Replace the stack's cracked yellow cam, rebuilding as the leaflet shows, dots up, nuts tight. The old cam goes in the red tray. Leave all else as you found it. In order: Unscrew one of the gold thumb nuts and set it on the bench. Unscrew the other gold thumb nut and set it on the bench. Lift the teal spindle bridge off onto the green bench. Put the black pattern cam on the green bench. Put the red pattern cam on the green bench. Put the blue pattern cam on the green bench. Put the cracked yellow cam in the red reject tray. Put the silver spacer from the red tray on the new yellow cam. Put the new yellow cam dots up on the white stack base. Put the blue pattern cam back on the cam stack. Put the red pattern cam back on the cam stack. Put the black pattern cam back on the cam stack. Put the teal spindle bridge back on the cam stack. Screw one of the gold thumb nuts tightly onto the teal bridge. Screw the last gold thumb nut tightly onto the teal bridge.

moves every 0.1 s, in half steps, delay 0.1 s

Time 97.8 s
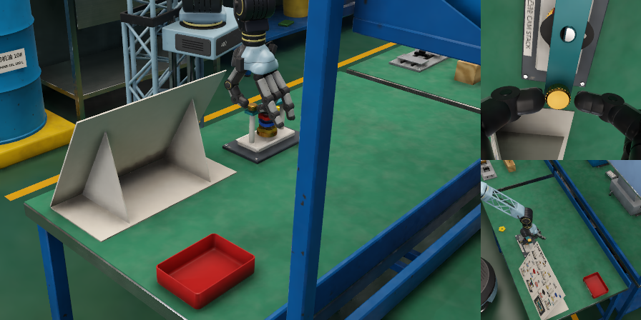C528 R515661632502600498574497433030t500471658i530597675m500524660r470602674e477521717

R498500502500598500500i500520488r500513491
R498500502500598500500i500519488r500515488
R498500502500596500500i500512491
R500500502500596500500i500508494r500510492
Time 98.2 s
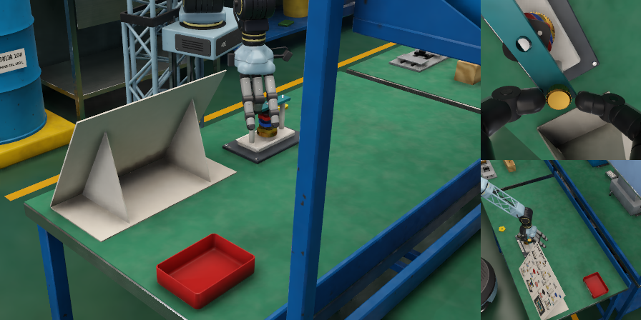C528 R514661632501600497513497401030t500472658i530619662m500525660r470614666e485520720

R500500502500598500500
R500500502500576500500i500503497r500507493
R500500502500538500500r500505496
hold
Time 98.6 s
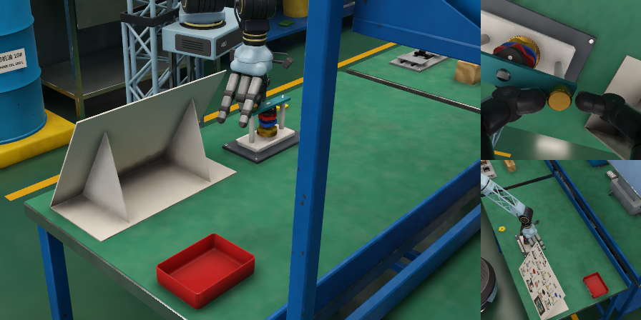C528 R514661633500600498455498411030t500472658i530624658m500525660r470621660e493520722

Rr500505496
hold
R500498500t500503500m500497500r500502498
Rt500505500m500495500
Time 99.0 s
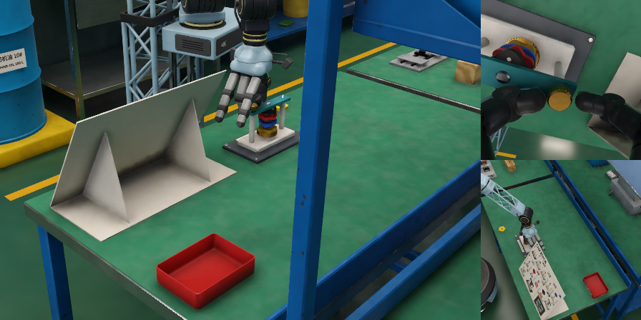C528 R514661633499600498454498411029t500472658i530624657m500525660r470625657e494520722

hold
R500498502500498500500t500499500m500495500
Rt500501499i500499501m500498499r500499501
R498500500500498500500t500504497i500496504m500493496r500494505
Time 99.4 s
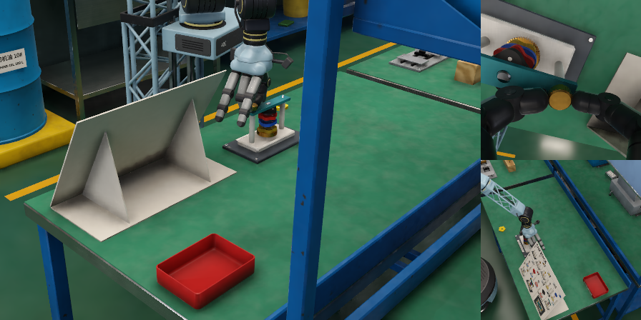C528 R514661633499600498455498411023t500475658i530624657m500521660r470625657e494520722

R500500500500478500500t500508496i500493506m500488493r500493506e486500497
R500500498500440500500i500492506r500492506
R500498498500412500500t500509497i500492506m500487494r500492506
R500498498498404500500i500492506r500492506
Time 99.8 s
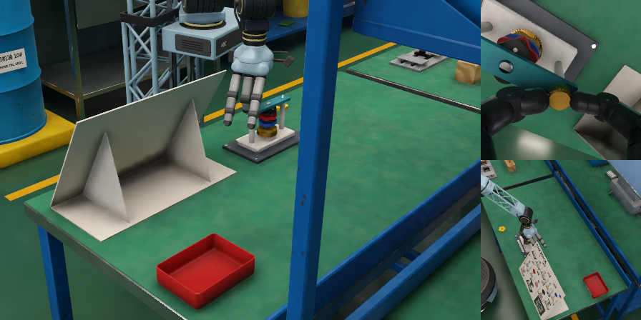C528 R514661632500600498481498402019t500476657i530617663m500519659r470617663e491520722

R502498498498402500500i500492505r500492505
R502500498500402500500i500492505r500492505e457504486
R502500498500402500500i500492505r500492505
R502500498500402500500i500492505r500492505
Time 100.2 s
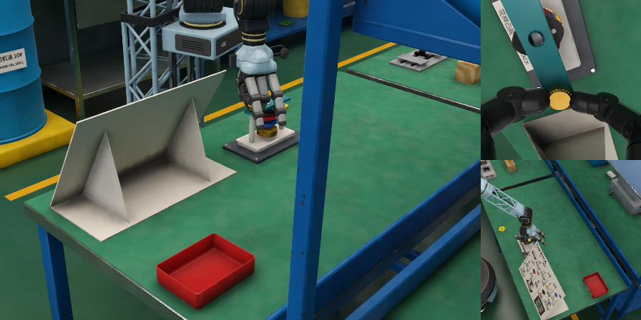C528 R514661632501600498548497413019t500477657i530608669m500519659r470607670e483520720

R502500498500402500500i500492505r500492505
R502500498500404500500i500492504r500494503
R502500498500404500500
R502500498500402500500e457514482
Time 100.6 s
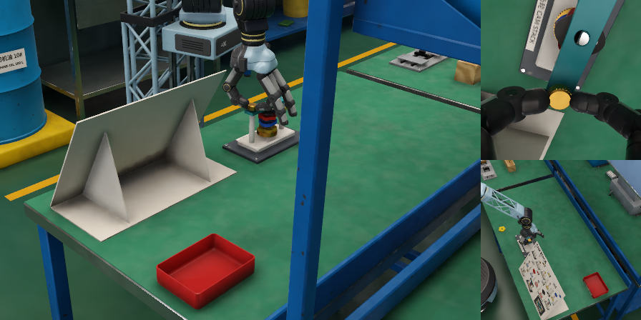C528 R515661632503600499593497464019t500477657i530598675m500519659r470598675e475521717

R504500498500408500500i500497501r500498501
R502500498500442500500
R502500498500478500500
hold
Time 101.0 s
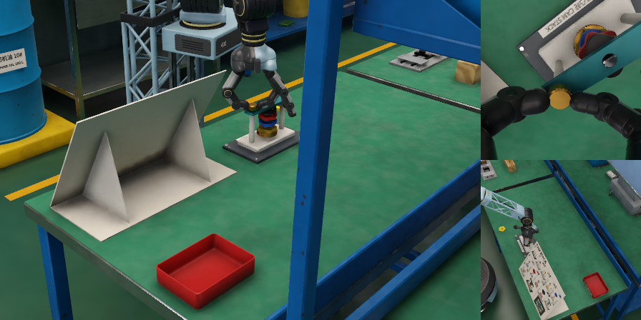C528 R515661632503600500599497516019t500477657i530595676m500519659r470596676e468524714

hold
Rt500506498m500490496r500499500
Rt500502499m500496499
R502498498500504500500t500499500m500499500r500501500
R502498498500510500500m500500499r500501500
R500500498502542500500t500499500m500501499
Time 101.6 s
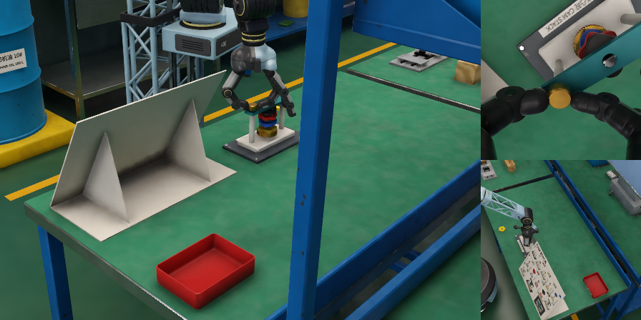C528 R515661632503600500599497515021t500475658i530594676m500520660r470596676e468524714

R500500498502578500500
R500500500500596500500t500497500m500503500
R498500502500598500500t500496500m500503500
R498500502500598500500t500496499e533490515
